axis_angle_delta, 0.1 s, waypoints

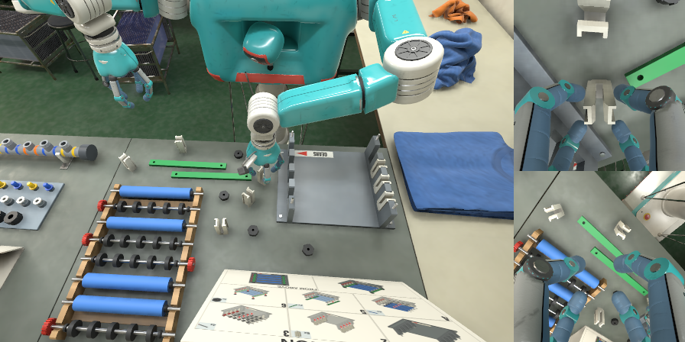R 359 -309 1016, 0 0 -100, 0 100 0, 41, tips 0 -27 123, 27 0 123, 0 27 123, -27 0 123. L 417 7 819, 0 -1 -100, 30 -95 1, 41, tips 0 28 124, 27 0 123, 0 -27 123, -27 0 123. Base. Camera 823 50 1417, -56 -8 -83, -11 99 -3

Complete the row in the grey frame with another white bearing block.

right position: 0.0 0.0 -0.1; gripper: 4.0; thumb: 0.0 0.0 0.0; index: 0.0 0.0 0.0; middle: 0.0 0.0 0.0; ring: 0.0 0.0 0.0
left position: 0.0 0.0 0.0; gripper: 1.6; thumb: 0.0 -1.1 0.0; index: -0.8 0.0 0.0; middle: 0.0 0.8 0.0; ring: 0.9 0.0 0.0
base: 0.1 0.0 0.0
